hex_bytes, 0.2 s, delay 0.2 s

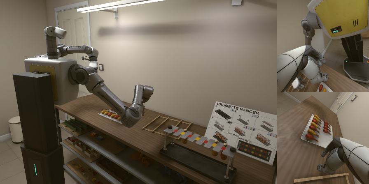R 33 583 1410, 10 99 -8, -50 12 86, 16, tips 15 28 135, 16 74 135, 7 47 80, -11 44 71. L -372 303 1456, 0 100 0, -27 0 96, 35, tips 14 -25 134, 25 -77 136, 7 -76 135, -11 -44 71. Base. Camera 691, 0 27 96, 100 -2 0

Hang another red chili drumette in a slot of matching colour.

84BA438A57D9963693D81800800800800800800800800800800800800800800800800800800A9C800800800800800800800800800800800800800800800
